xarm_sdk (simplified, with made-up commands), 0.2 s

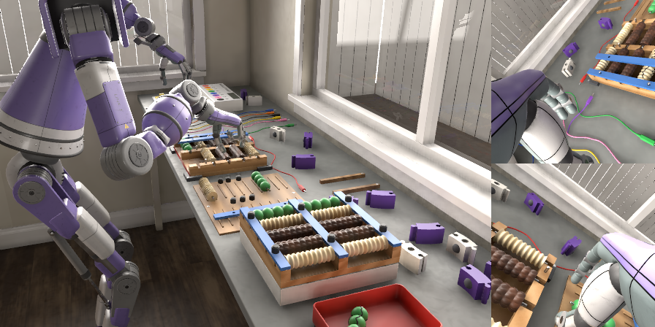R 428 -101 97, 18 0 -98, 98 -3 18, 27, tips 15 18 124, 15 76 125, 6 44 74, -10 40 65. L 350 358 196, 0 0 -100, -86 51 0, 61, tips 15 -9 124, 21 -85 125, 4 -85 125, -12 -85 122. Base. Camera 31 -1388 611, 30 87 -39, 95 -33 -1
right.set_servo_cartesian([427.9, -101.1, 96.5, 169.7, -0.4, 88.3])
right.set_gripper_position(236)
right.move_thumb(15.2, 18.2, 124.3)
right.move_index(15.1, 75.7, 125.0)
right.move_middle(6.3, 43.9, 73.6)
right.move_ring(-9.9, 40.0, 65.5)
left.set_servo_cartesian([349.8, 358.1, 196.0, -179.8, 0.1, -120.4])
left.set_gripper_position(536)
left.move_thumb(15.3, -9.2, 124.1)
left.move_index(20.6, -84.7, 125.2)
left.move_middle(4.1, -84.7, 125.5)
left.move_ring(-12.3, -85.0, 121.6)
base.move(0.0, 0.0, 0.0)

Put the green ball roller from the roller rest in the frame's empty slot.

right.set_servo_cartesian([453.7, -149.1, 95.8, 169.9, -0.2, 89.1])
right.move_thumb(15.4, 18.0, 124.3)
right.move_index(15.6, 75.9, 125.5)
right.move_middle(6.3, 43.9, 73.5)
right.move_ring(-10.0, 40.0, 66.2)
left.set_servo_cartesian([349.8, 358.4, 196.0, -179.8, 0.1, -120.4])
left.set_gripper_position(539)
left.move_thumb(15.3, -8.7, 124.1)
left.move_index(20.6, -85.0, 125.4)
left.move_middle(4.0, -85.4, 124.9)
left.move_ring(-12.4, -84.3, 122.1)
